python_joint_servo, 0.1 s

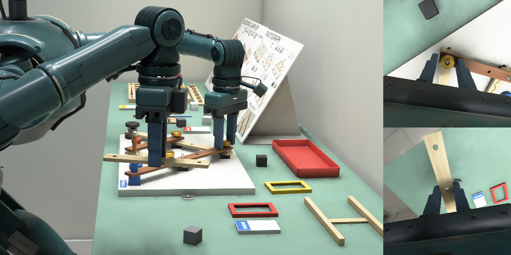R joints 108 91 -82 120 -77 113 -133, 307 -411 139, -1 -1 -100, 25 97 -1, 24. L joints 95 17 -93 84 95 -89 -158, 488 34 40, 0 0 -100, -71 -71 0, 37. Torso joints 243. Base. Camera 260 -1401 442, 10 96 -25, 100 -10 2
right.servo_j([1.877, 1.584, -1.429, 2.095, -1.341, 1.968, -2.329])
right.gripper.move(0.024)
left.servo_j([1.664, 0.302, -1.620, 1.470, 1.661, -1.557, -2.759])
left.gripper.move(0.037)
torso.move(0.243)
base.move(0.000, 0.000, 0.000)

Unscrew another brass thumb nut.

right.servo_j([1.876, 1.584, -1.429, 2.096, -1.342, 1.967, -2.329])
right.gripper.move(0.019)
left.servo_j([1.670, 0.301, -1.626, 1.470, 1.667, -1.552, -2.655])
